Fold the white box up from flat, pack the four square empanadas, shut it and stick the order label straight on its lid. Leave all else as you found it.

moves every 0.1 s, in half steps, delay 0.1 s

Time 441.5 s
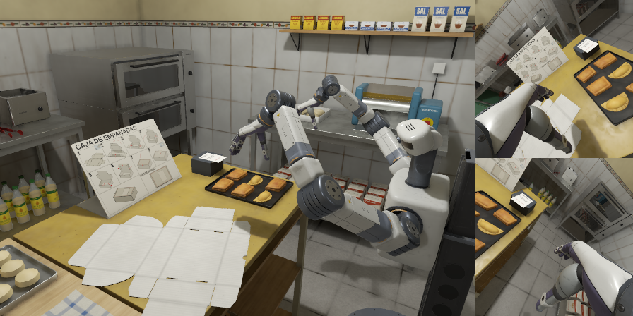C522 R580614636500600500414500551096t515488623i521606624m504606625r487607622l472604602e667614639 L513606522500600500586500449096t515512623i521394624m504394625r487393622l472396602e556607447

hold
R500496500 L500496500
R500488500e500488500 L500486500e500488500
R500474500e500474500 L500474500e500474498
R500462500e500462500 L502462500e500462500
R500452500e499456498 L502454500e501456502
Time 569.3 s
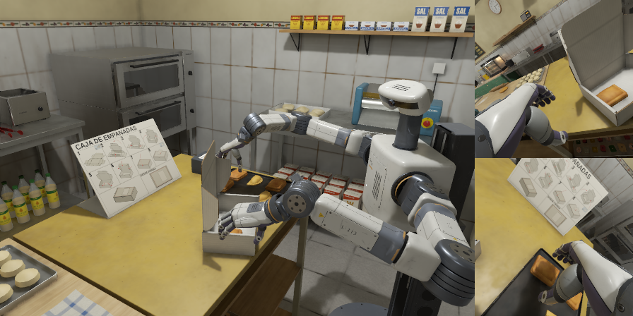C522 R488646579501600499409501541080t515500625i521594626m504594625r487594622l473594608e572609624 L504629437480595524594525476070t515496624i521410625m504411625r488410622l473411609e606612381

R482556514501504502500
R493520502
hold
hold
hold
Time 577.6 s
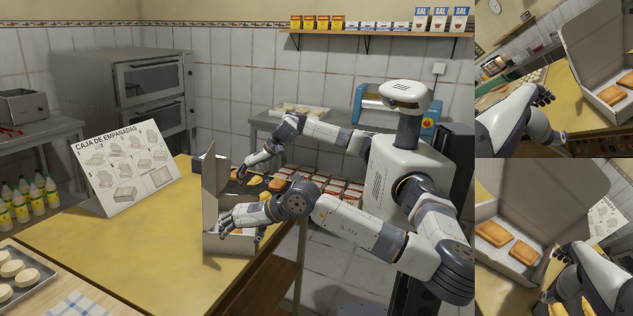C522 R518638536499600500401500511079t515500625i521594626m504594626r487595622l472595607e566603614 L504629437480595524594525476070t515496624i521410625m504411625r488410622l473411609e606611381

R541508629500514498500e569506601
R557510623500524498500
R571514616500532498500
R577518609502536499500
R576520604502538499500
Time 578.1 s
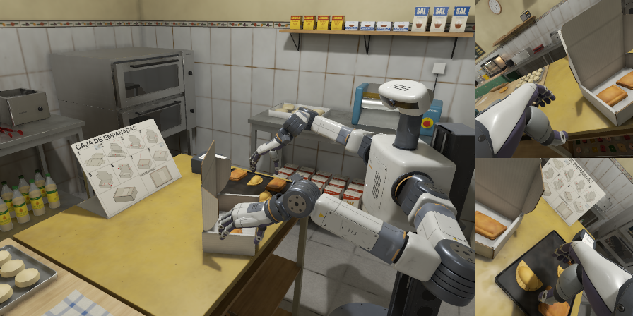C522 R534641568500600499406500534079t515500625i521594626m504594626r487595622l472595607e586607638 L504629437480595524594525476070t515496624i521410625m504411625r488410622l473411609e606611381

R562536585500532498500
R540566555500518498500e552528539
R520566529500508498500e532524522
R507536512e514512510
hold
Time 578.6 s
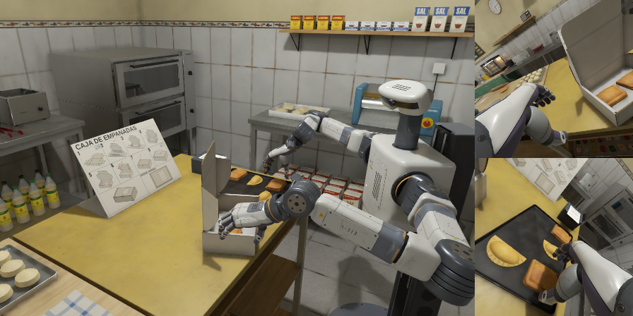C522 R544653582500600499412501548079t515500625i521594626m504594626r487595622l472595607e598612647 L504629437480595524594525476070t515496624i521410625m504411625r488410622l473411609e606611381

hold
hold
R501530502502498500500
R502560507502496500500
R504564507500496500500
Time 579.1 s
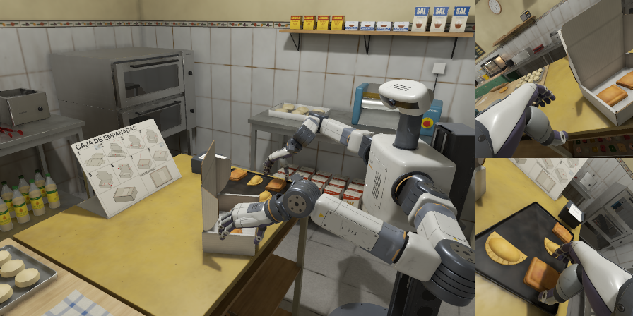C522 R544661583500600500411500546079t515500625i521594626m504594626r487595622l472595607e599615648 L504629437481595524594525476070t515496624i521410625m504411625r488410622l473411609e606611381

R503546505
R502524500
hold
hold
hold
R500500500t500504500i500496500m500495500r500495500l500495502
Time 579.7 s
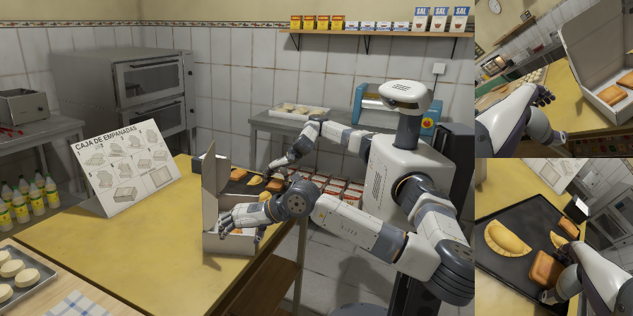C522 R544665583500600500411500546079t515500625i521594626m504594626r487595622l472595607e600618648 L504629437480595524594525476070t515496624i521410625m504411625r488410622l473411609e606611381

Rt500510500i500490500m500489500r500489500l500489502
Rm500488500r500489500l500489502
Rt500509500i500491500m500488500r500489500l500487500
Rt500499500i500502500m500501500r500500499l500500499
Rt500506500i500501500m500501499r500500499l500503500
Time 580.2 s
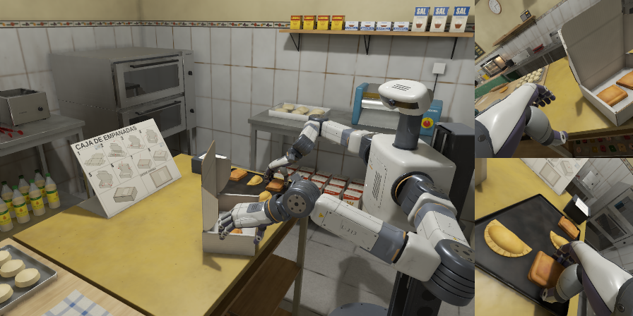C522 R544665583500600500411500546065t515505625i521585626m504584626r487583622l473580609e600618648 L504629437480595524594525476070t515496624i521410625m504411625r488410622l473411609e606611381

Rt500513500i500499500m500501499r501500500l500505500
Ri500496500m500497499
Rt500512499i500494499m500494499r500497500l500498500
Ri500493499r500497500
R500498500l500498500
R500490500m500495500r500497500
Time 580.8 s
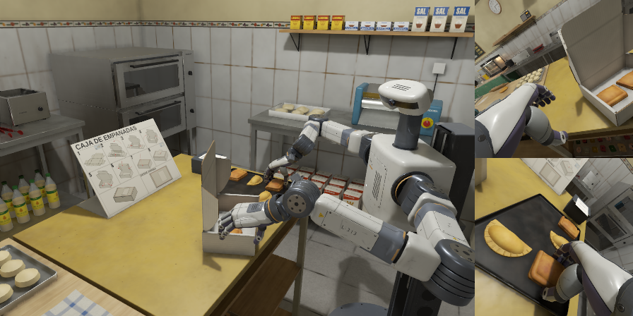C522 R544665583500600500411500546063t516508624i521585625m504585625r487585622l473583609e600618648 L504629437480595524594525476070t515496624i521410625m504411625r488410622l473411609e606611381

R500478500
R500452500
R499428498e497466497
R494416492
R488418483500498500500
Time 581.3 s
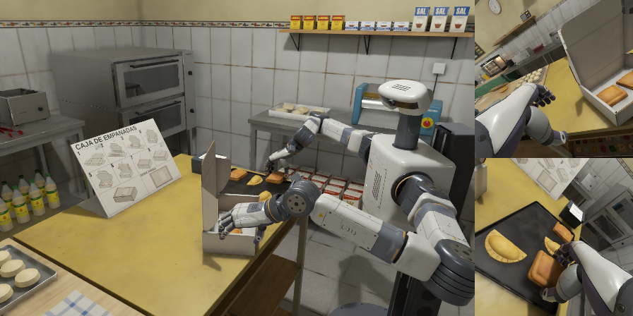C522 R544652583500600500411500546063t516507624i521585625m504585625r487584622l473583609e599612648 L504629437480595524594525476070t515496624i521410625m504411625r488410622l473411609e606611381

R474438463500490500500
R456458442500480498500
R444476425500474498500
R436484415500472500500e434484447
R436490413500472502500e438486442
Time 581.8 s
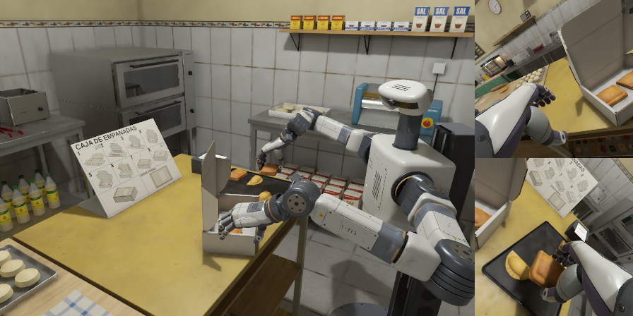C522 R532641567501600500405501530063t516507624i521585625m504585625r487584622l473583609e584606637 L504629437481595524594525476070t515496624i521410625m504411625r488410622l473411609e606611381

R439492411500474502500e440492440
R444494408500478502500e440494432
R451496404500482502500e443492427
R462498400500488502500e447492422
R471500396e449488412
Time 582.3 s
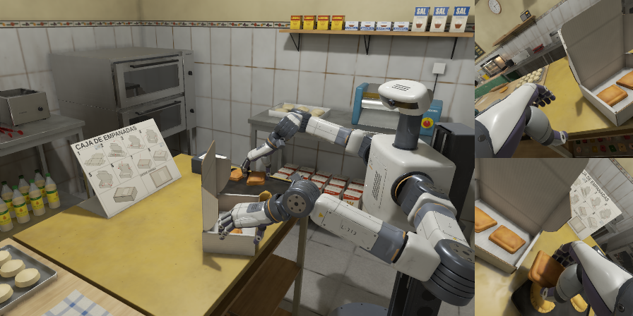C522 R517640539500600500401500511063t516507624i521585625m504585625r487584622l473583609e568604617 L504630437481595524594525476070t515496624i521410625m504411625r488410622l473411609e606611381

R474502395
R472502395
R467502396t499512499
R463502397
R463504399e479498396
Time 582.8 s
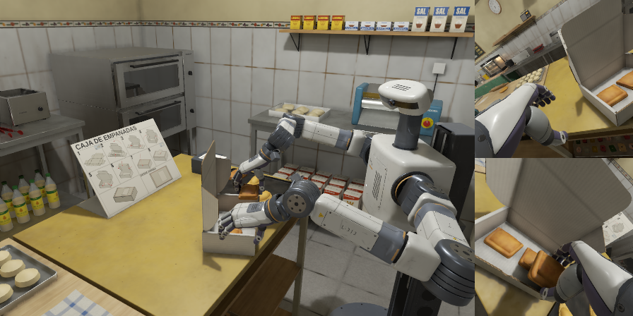C522 R510640514500600501401500511063t516507624i521585625m504585625r487584622l473583609e558603590 L504629437481595524594525476070t515496624i521410625m504411625r488410622l473411609e606611381

R463504399498500500500e487494392
R463502397e494496388
R462504402e501500391
R460514427e503512410
R462524454e504518439
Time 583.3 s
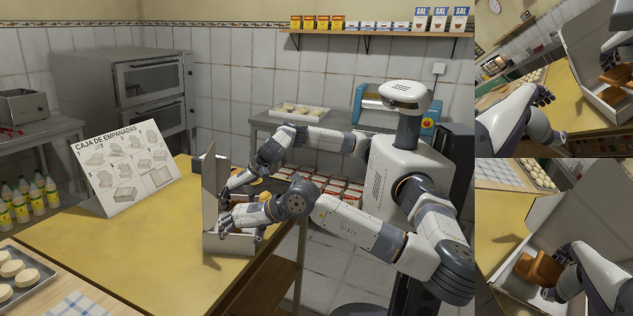C522 R500642488501600500401501511063t516507624i521585625m504585625r487584622l473583609e557603562 L504629437480595524594525476070t515496624i521410625m504411625r488410622l473411609e606611381

R476520482
hold
R498498501
hold
hold
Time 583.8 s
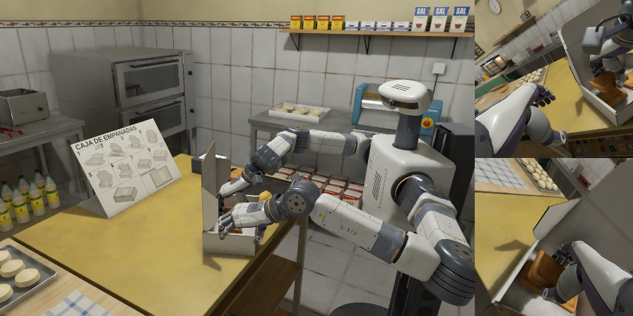C522 R496645486501600500401501511063t516507624i521585625m504585625r487584622l473583609e557605558 L504629437480595524594525476070t515496624i521410625m504411625r488410622l473411609e606611381

R500526500
R498552501
R498558501
R498548501
R500536500
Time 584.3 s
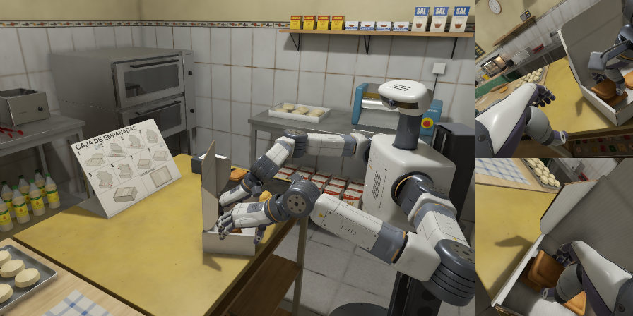C522 R496657486501600500401501511063t516507624i521585625m504585625r487584622l473583609e556611559 L504629437481595524594525476070t515496624i521410625m504411625r488410622l473411609e606611381

R500524500
R500512500
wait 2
Rt499509500i500496500m501497499
Rt500503500i500499500m500499500r500499500
Rt500499500i500501500m500501500r500501500l500501500
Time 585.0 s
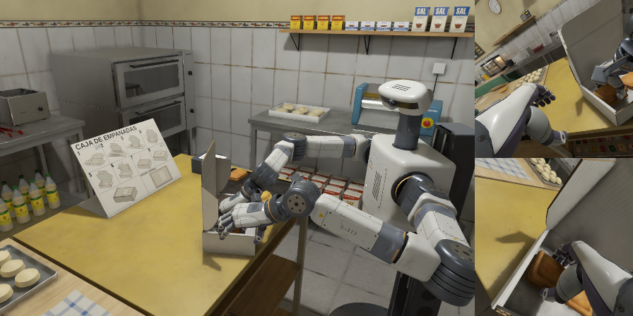C522 R496659486501600500401501511064t516506624i521585625m504585625r487584622l473583609e556613559 L504629437480595524594525476070t515496624i521410625m504411625r488410622l473411609e606611381

Rt500497500i500503500m500503500r500504500l500504500
Rt500495500i500505500m500505500r500506500l500505500
Rt500492500i500508500m500509500r500509500l500512498
Rt500494500m500507500
R500502500t500498500i500503500m500504500
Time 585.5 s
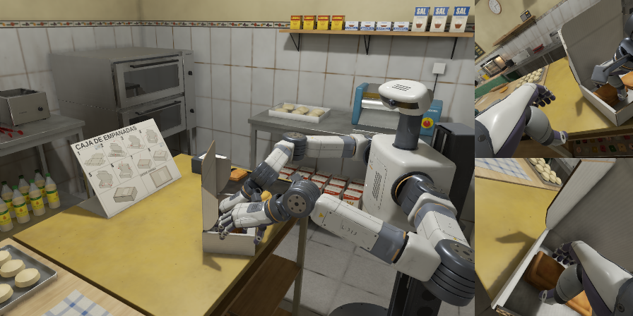C522 R496659486501600500401501511080t516499624i521593625m504593625r487593622l473594607e556613559 L504629437480595524594525476070t515496624i521410625m504411625r488410622l473411609e606611381

Rl500501500
hold
R500496500
R502472500
R507446504e503466505
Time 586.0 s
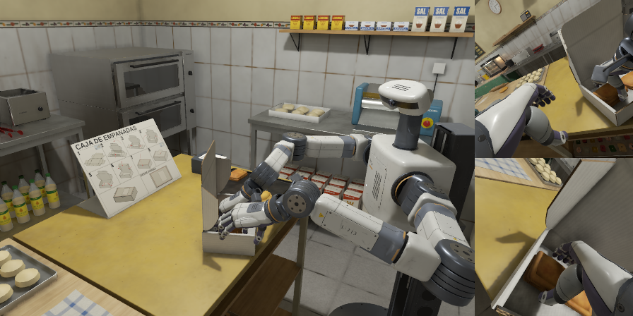C522 R496657486501600500401501511080t515499624i521594625m504594625r487594622l473595607e556612559 L504629437481595524594525476070t515496624i521410625m504411625r488410622l473411609e606611381

R519438525e500462533
R529446550e498466561
R540460575e498476588
R545470589e503480601
R547476596
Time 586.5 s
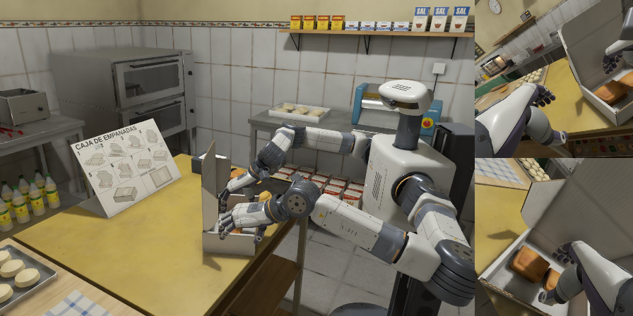C522 R504644500500600499401500511080t516499624i521594625m504594625r487594622l473595607e556604577 L504629437480595524594525476070t515496624i521410625m504411625r488410622l473411609e606611381

R549476596
R549478596
R545480597
R538486610e537492603
R528492622
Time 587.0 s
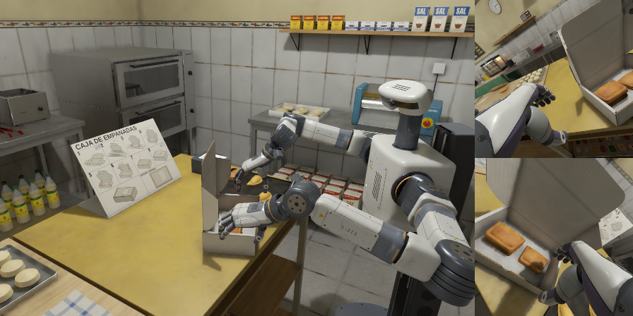C522 R516639526500600499401500511080t516499624i521594625m504594625r487594622l473595607e562602604 L504629437480595524594525476070t515496624i521410625m504411625r488410622l473411609e606611381

R518496632500502498500
R507502633500504498500
R489506631502514499500e560512586
R471510629502524500500
R461510628500530500500
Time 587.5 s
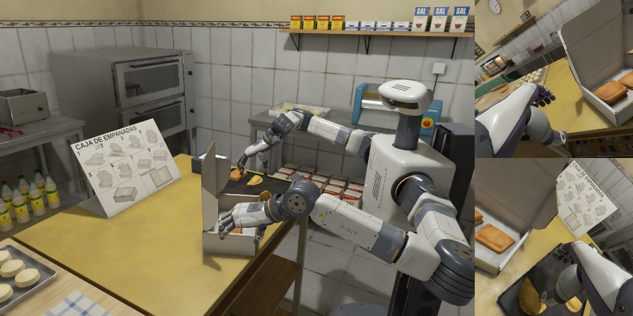C522 R515639561500600500402500521080t516499624i521594625m504594625r487594622l473595607e577606630 L504629437480595524594525476070t515496624i521410625m504411625r488410622l473411609e606611381

R459512630500532498500
R457512630500532500500e538512538
R457512628502530500500e534506531
R458512624502530500500
R463520611502528500500
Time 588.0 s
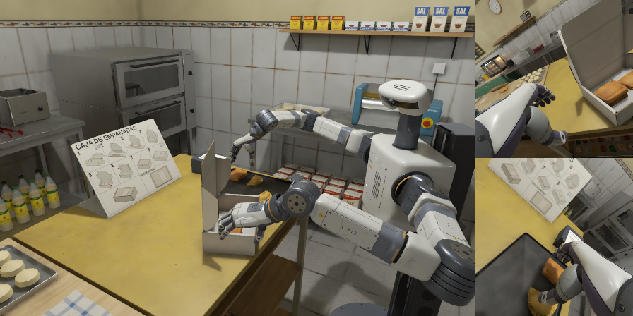C522 R504642595501600500412501547080t516499624i521594625m504594625r487594622l473595607e587609639 L504629437480595524594525476070t515496624i521410625m504411625r488410622l473411609e606611381

R473546580500520500500
R485568546500510500500
R493550519
R499518506
R500502498
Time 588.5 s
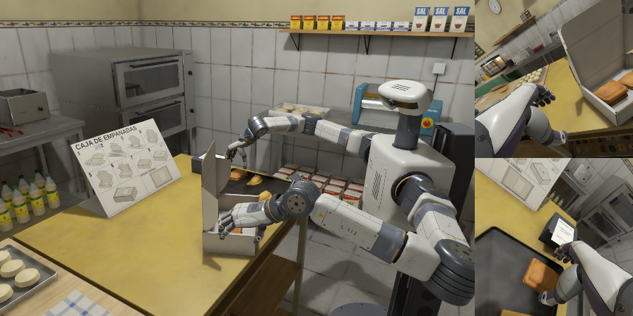C522 R500653608501600499417501556080t516499624i521594625m504594625r487594622l473595607e589614642 L504629437481595524594525476070t515496624i521410625m504411625r488410622l473411609e606611381

R500500498
R500506500
R501530502
R503558505500498500500e507514506
R503562505
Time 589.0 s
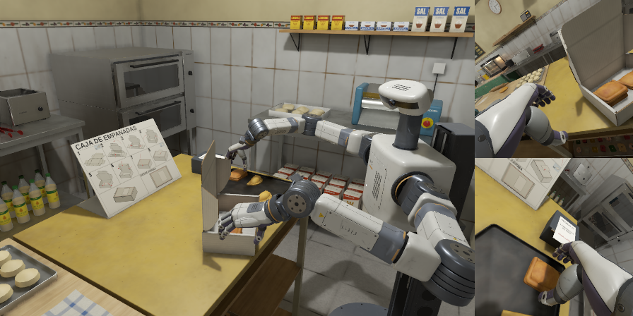C522 R501661608501600500417501555080t516499624i521594625m504594625r487594622l473595607e590616642 L504629437480595524594525476070t515496624i521410625m504411625r488410622l473411609e606611381

R501544502500498502500
R502524500
hold
R500500498
hold
Rt499507500i500493500m500494500r500494500l500495502
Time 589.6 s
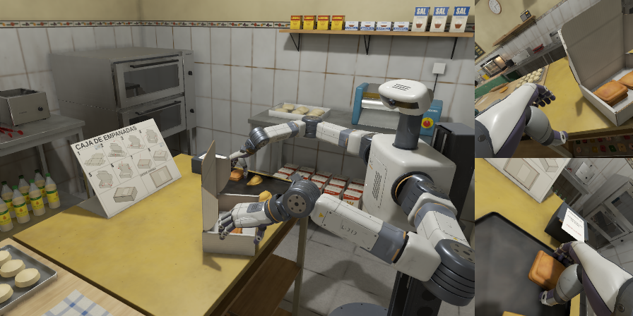C522 R501666608500600500416500555080t516499624i521594625m504594625r487594622l473595607e591618643 L504629437480595524594525476070t515496624i521410625m504411625r488410622l473411609e606611381

Rt499513500i500487500m500488500r500488500l500489502
Rt500513500i500487500m500488500l500489502
Rt500512500i500497500m500488500r500488500l500488500
Rt500503500m500501500r501500500l500498500
Rt500509500i500497500m500501499r501500500
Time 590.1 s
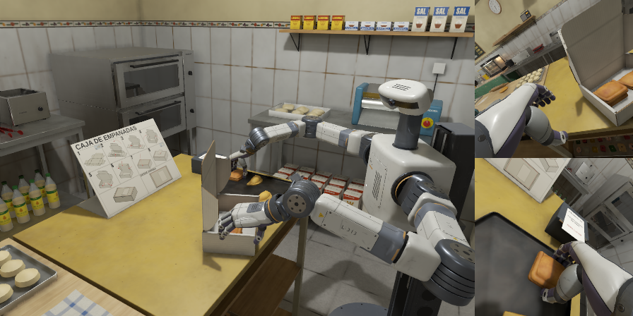C522 R501666608500600500416500555064t515506624i521585625m504584626r487583622l473580609e591618643 L504629437480595524594525476070t515496624i521410625m504411625r488410622l473411609e606611381

Rt500515499i500494500m500500499r501500500
Rr500499500
Rt500515500i499492500m500496500l500499500
Rm500495500
R500498500i500491500
R500490502t500513499
R500476502
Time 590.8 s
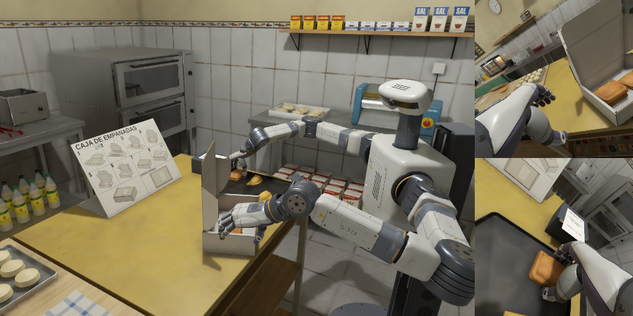C522 R501665608500600500416500555062t515508625i521585625m504585626r487585622l473582609e591618643 L504629437480595524594525476070t515496624i521410625m504411625r488410622l473411609e606611381

R500446500
R501420496
R503412486
R508420473500496498500e490464489
R517442446500488498500
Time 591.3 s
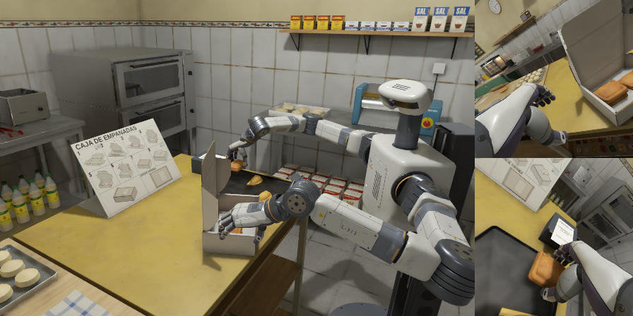C522 R501649606500600499416500554062t515508624i521585626m504585626r487585622l473582609e589612641 L504629437480595524594525476070t515496624i521410625m504411625r488410622l473411609e606611381

R525464422502480500500
R529482404500476500500
R531490396500476500500
R534494391500476500500e470488472
R534494391500476500500e470482470
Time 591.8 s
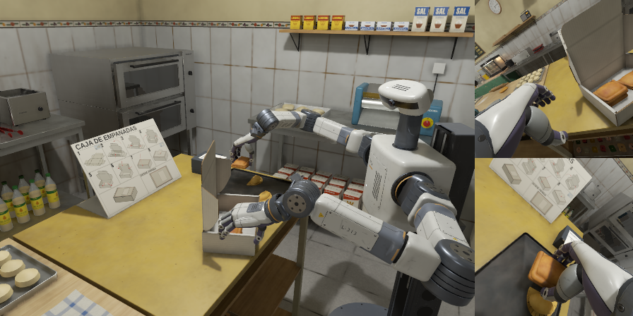C522 R509642584500600500407500538062t515508624i521585626m504585626r487585622l473582609e584608636 L504629437480595524594525476070t515496624i521410625m504411625r488410622l473411609e606611381

R534492393498476500500
R531492394498476500500
R528492392500476500500
R522494392500478498500
R510498389499484498500e451484431
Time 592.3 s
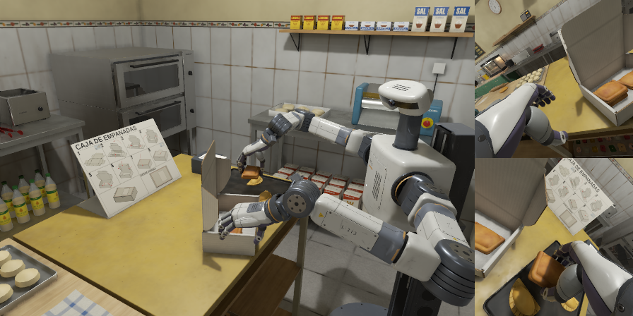C522 R517640555500600500401500516062t515508624i521585626m504585626r487585622l473582609e573605624 L504629437481595524594525476070t515496624i521410625m504411625r488410622l473411609e606611381

R495500390e450480418
R480500393
R467502396
R451506404
R438510415500500502500
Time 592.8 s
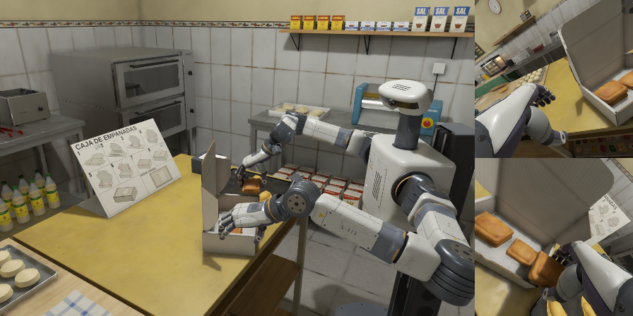C522 R513640526501600500401501512062t515508624i521585626m504585626r487585622l473582609e560603600 L504629437481595524594525476070t515496624i521410625m504411625r488410622l473411609e606611381

R436520440t499514499m501496499
R445526464
R465518483
hold
R500500502
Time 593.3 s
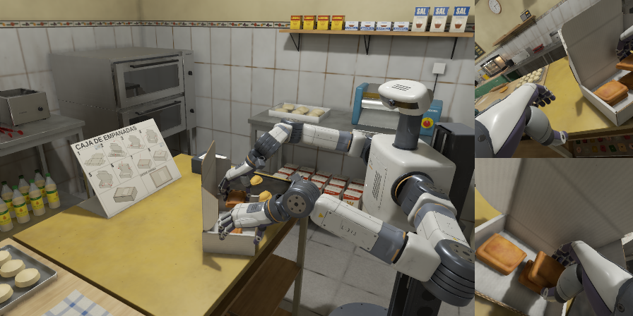C522 R499645514501600500401501512062t514508624i522585626m505585625r487585622l473582609e557606588 L504630437481595524594525476070t515496624i521410625m504411625r488410622l473411609e606611381

hold
hold
hold
R498526501e500506502
R498552501e499520506
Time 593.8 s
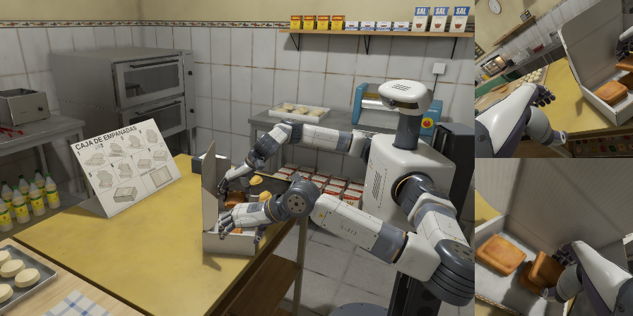C522 R500647514500600500401500512062t514508624i522585626m505585625r487585622l473582609e557606588 L504629437480595524594525476070t515496624i521410625m504411625r488410622l473411609e606611381

R498558500e497526503
R498546500t501514500
R500534500
R500524500
R500512500
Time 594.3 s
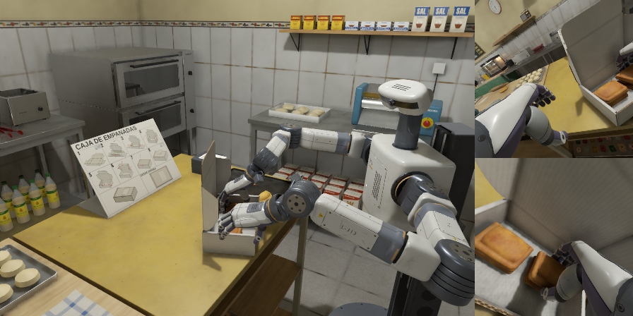C522 R499659514500600500401500512062t515508625i522585626m505585625r487585622l473582609e556612589 L504629437480595524594525476070t515496624i521410625m504411625r488410622l473411609e606611381

hold
hold
Rt501511499i499494500m500497500r500499500
Rt500504500i500498500m500499500
Rt500499500i500501500m500501500r500501500l500501500
R500500500t500497500i500503500m500503500r500504500l500503500
